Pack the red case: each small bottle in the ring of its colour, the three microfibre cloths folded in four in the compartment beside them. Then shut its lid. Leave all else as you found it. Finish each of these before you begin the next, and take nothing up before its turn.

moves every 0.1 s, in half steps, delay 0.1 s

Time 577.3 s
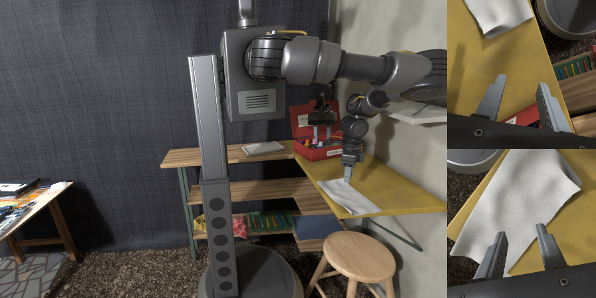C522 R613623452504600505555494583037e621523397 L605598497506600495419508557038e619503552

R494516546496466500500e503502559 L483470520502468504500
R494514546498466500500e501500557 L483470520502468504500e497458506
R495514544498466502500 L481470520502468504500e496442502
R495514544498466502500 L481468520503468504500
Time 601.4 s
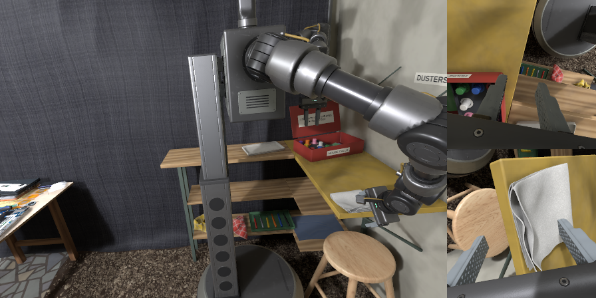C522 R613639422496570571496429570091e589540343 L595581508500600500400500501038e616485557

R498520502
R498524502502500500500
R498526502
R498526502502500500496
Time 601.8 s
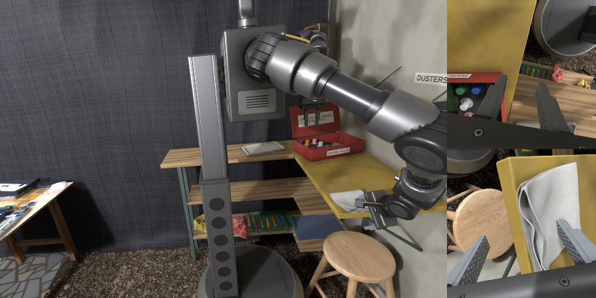C522 R613644422495570571496428570088e589543345 L595581508500600500400500501038e616485557

R500518496506500501500
R501510490510502501494
R500504486514502500500
R500502482516500500494
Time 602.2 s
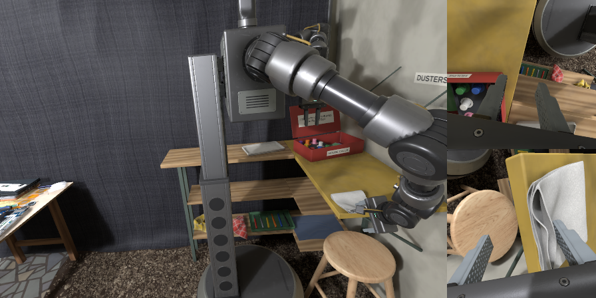C522 R613647422495566575496425566079e588546346 L595581508500600500400500501038e616485558

R500500482516500500500
R500502482514500502497
R500500486512500501500
R499500488508500501500
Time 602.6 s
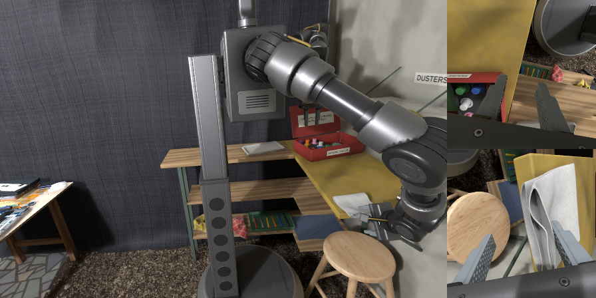C522 R613646418495557582496418557071e585549345 L595582508500600500400500501038e616485558

hold
hold
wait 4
R502500498
hold
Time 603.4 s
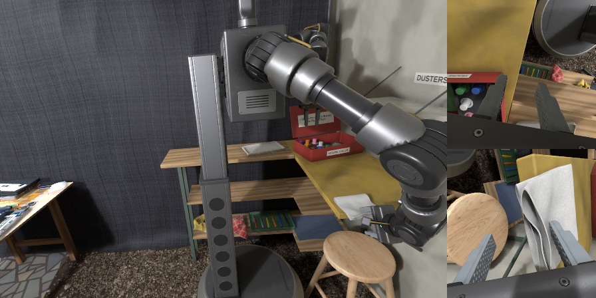C522 R613646417495555583497416555070e584550345 L595581508500600500400500501038e616485558

hold
hold
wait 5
R500496504502500500488
R499490506502500500476
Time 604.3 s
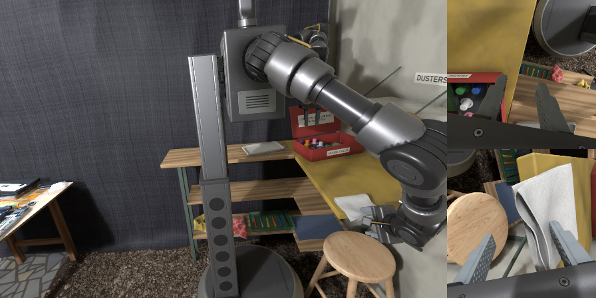C522 R613646417495555583497416555070e584550345 L595581508500600500400500501038e616485557

R499488508
R500490504498500500479
R498494504
R498496502496502502487
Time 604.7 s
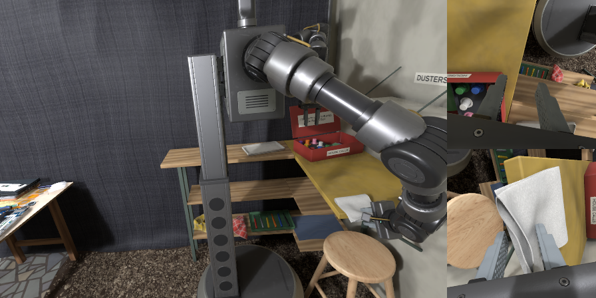C522 R613643419495554584496416553036e584549344 L595581508500600500400500501038e616485558

R499492506
R498496504498500500490
R499492506498500500490e508488499
R498496504498500502492
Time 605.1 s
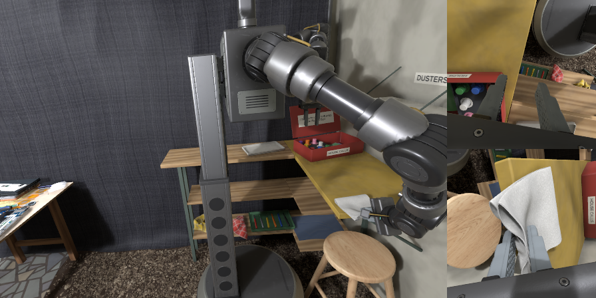C522 R613641420495553584496415553016e584548343 L595581508500600500400500501038e616485558

R500494504498500502493
R498496502
hold
hold
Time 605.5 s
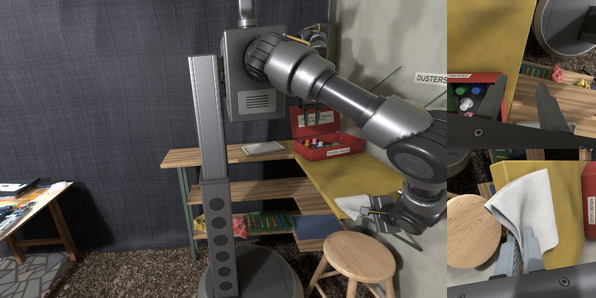C522 R613639421495554584497416554007e585546343 L595582508500600500400500501038e616485557

hold
R500494504492500499500
R499486506484500498500
R499474510476500499500
R498466514470500498500
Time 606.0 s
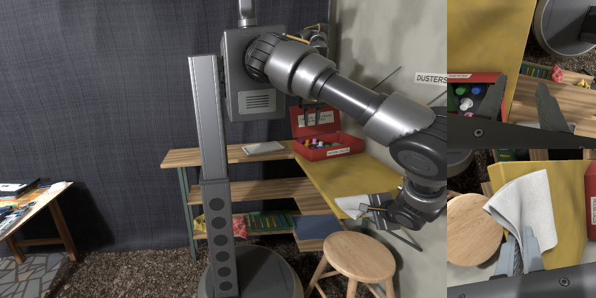C522 R613638421495558581497419558006e586543342 L595581508500600500400500501038e616485558

R498462516466498498495
R496462514464498498500
R498462514464500498500
R498462514466500500500
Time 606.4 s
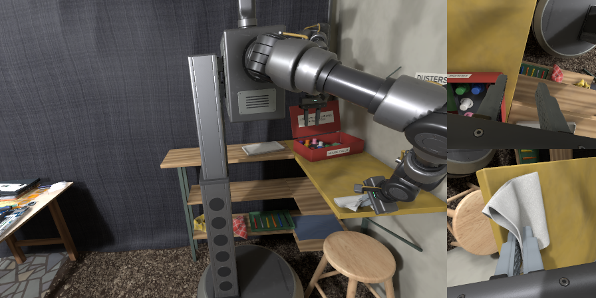C522 R612631424496575566495434575005e590533341 L595581508500600500400500501038e616485557

R496466514468506502500
R498468514469512502500
R496472514473520505500
R498472516475524505500
